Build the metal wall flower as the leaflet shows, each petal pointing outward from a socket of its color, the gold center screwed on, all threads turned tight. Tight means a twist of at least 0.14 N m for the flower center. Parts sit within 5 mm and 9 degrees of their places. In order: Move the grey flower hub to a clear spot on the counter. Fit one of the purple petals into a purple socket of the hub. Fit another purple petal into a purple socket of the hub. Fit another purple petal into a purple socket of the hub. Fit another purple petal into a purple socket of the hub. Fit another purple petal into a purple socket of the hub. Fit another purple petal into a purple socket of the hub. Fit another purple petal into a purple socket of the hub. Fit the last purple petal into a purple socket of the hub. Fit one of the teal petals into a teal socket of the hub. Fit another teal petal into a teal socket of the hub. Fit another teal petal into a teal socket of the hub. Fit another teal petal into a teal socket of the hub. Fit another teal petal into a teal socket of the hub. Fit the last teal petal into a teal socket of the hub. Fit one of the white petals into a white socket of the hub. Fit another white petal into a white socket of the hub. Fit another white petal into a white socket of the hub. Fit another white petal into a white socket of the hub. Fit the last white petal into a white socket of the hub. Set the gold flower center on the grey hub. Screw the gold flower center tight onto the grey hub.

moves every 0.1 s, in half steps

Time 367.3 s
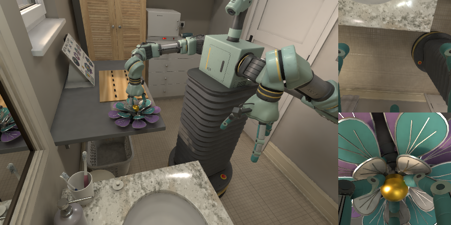C535 R466643461500600499569500427035t500475645i520512646m476513646e471587531 L572592356500600500420500560142t500582647i571459647m429459647e635562365

R497502503502516499500i467480476m532477478
R497502503502530499500
R497502503502546499500
R497502503501554502500
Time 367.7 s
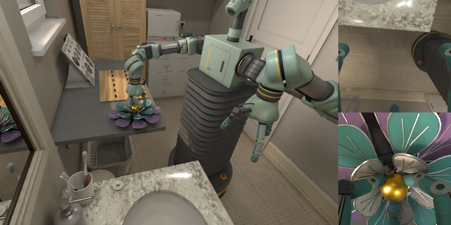C535 R466643461500600500557499418035t500476645i520512646m476513646e471587531 L572592355500600500420500560142t500582647i571459647m429459647e635562365

R497502503501556502500
R497502503500552500500
R497502503500538500500
hold
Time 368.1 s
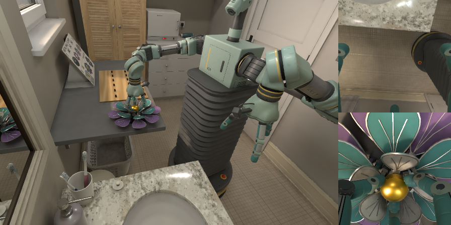C535 R467643461500600500535500406035t500475645i520512646m476513646e471589531 L572592355500600500420500560142t500582647i571459647m429459647e635562365

hold
hold
hold
hold
R495502504500514500500i468479476m532478478
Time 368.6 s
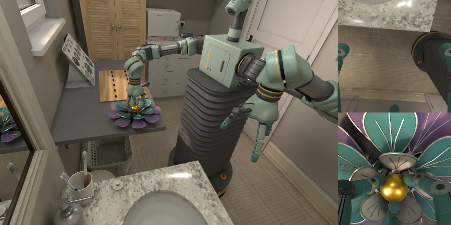C535 R467643461500600500533500405035t500475645i520512646m476513646e471589531 L572592356500600500420500560142t500582647i571459647m429459647e635562365

R495502504500528500500
R495502504500544500500
R495502504501554502500
R495502504501556502500
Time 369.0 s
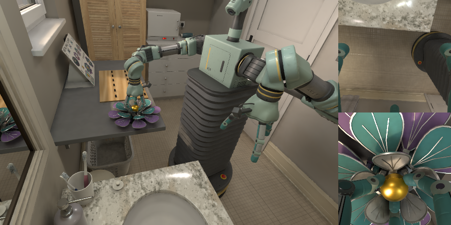C535 R466643461501600500512500401035t500475645i521511646m476514646e472591531 L572592355500600500420500560142t500582647i571459647m429459647e635562365

R495502504500554503500
R497502505500538503500
R497502505500524503500i466481475m530476478
hold
